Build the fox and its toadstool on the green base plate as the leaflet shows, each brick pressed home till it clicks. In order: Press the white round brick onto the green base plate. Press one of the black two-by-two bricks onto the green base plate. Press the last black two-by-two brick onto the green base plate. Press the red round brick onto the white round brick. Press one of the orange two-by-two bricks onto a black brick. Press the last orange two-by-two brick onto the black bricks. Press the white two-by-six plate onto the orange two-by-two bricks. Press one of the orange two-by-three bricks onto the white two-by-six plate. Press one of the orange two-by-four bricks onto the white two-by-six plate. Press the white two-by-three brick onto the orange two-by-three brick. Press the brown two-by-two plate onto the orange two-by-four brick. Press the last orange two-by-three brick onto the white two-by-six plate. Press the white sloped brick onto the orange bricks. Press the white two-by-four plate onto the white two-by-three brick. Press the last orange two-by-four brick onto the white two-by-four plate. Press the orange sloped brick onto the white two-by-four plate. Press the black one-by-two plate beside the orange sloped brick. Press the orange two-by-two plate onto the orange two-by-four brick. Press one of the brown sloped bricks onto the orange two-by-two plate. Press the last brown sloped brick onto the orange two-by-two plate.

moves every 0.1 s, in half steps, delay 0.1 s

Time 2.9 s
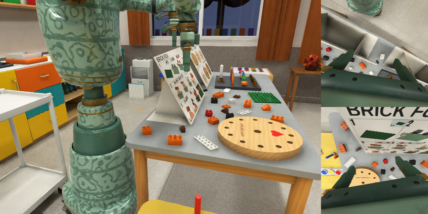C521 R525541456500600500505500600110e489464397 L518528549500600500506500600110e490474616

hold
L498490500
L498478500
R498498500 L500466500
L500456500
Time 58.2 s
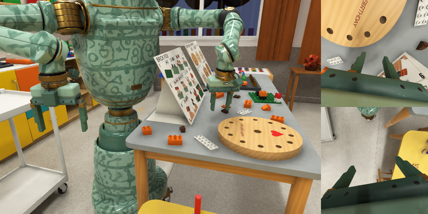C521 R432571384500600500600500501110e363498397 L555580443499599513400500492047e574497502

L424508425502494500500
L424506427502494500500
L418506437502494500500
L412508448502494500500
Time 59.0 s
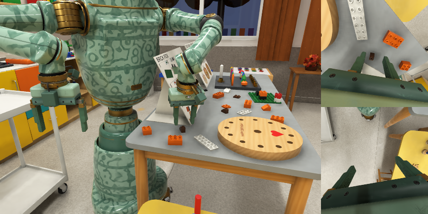C521 R432571384500600500600500501110e363498397 L521584422497598518401500483047e550504474

L395506520502494500500
L399506519502494500500
L410510516504494501500
L427512513
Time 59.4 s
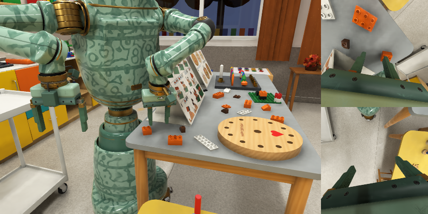C521 R432571384500600500600500501110e363498397 L496586426496598520402501478047e541507469

L456510508502496502500
L481510505
hold
L498502502
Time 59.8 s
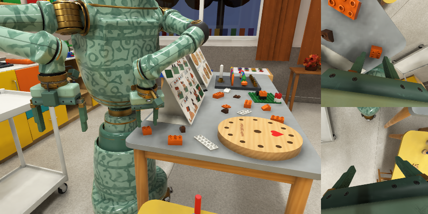C521 R432571384500600500600500501110e363498397 L487588427495598521403500476047e535510467

hold
hold
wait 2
R498498502
L502500502
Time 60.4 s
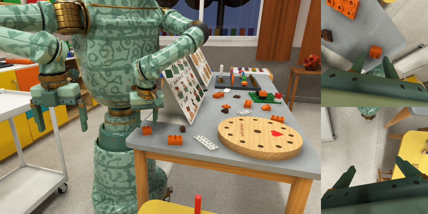C521 R432571384500600500600500501110e363498397 L487588427495598521403500476047e535511467

hold
hold
hold
L498502498498498500500
L496506497
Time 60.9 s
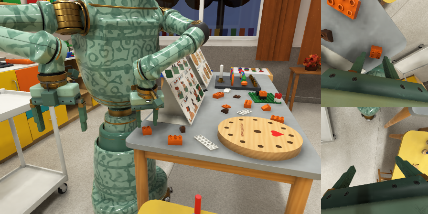C521 R432571384500600500600500501110e363498397 L487589427495598521403500476047e535511467

L498518498
L500528500
L500522502
L498510500
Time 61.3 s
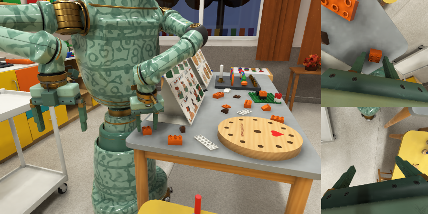C521 R432571384500600500600500501110e363498397 L487593427495598520403500475047e534513467

L498504500
hold
hold
hold
L502498502500500500460
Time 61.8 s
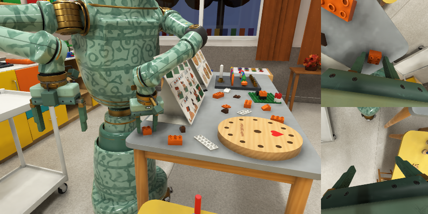C521 R432571384500600500600500501110e363498397 L487594427495598520403500475047e533514467

L500498502500500500460
L500500500500500500460
L500500500500500500490
L500498502500500500490
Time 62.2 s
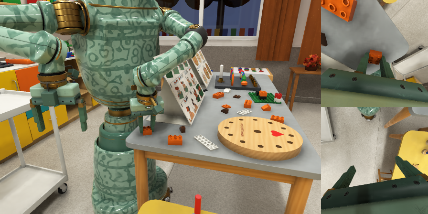C521 R432571384500600500600500501110e363498397 L487594427495598520403500475030e534514467

L500498502500500500490
L500500500
L500500500
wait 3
L500480500
L504458501
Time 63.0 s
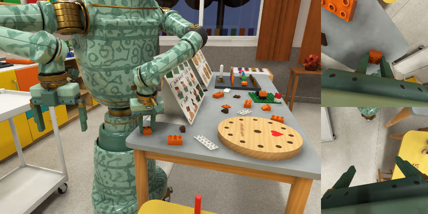C521 R432571384500600500600500501110e363498397 L487594427495598520403500475030e534514467

L525440498
L552436493500502500500
L581454488500506500500
L600478485502506500500
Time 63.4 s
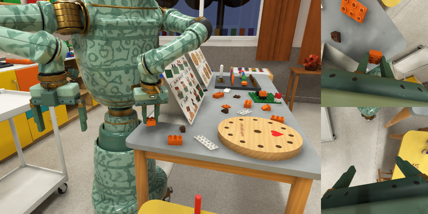C521 R432571384500600500600500501110e363498397 L492583426495598519403500476030e539506468

L608490485502506498500
L610492485500506498500
L610494489500506500500
L608494497500506500500
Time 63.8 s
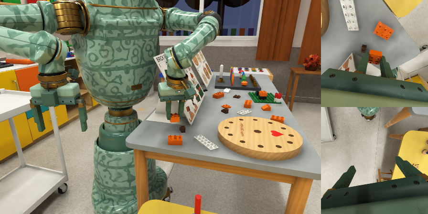C521 R432571384500600500600500501110e363498397 L512579423496598520402500480030e548502472

L602492520500508498500
L594492545500508498500
L583494568500506500500
L577494579500506500500
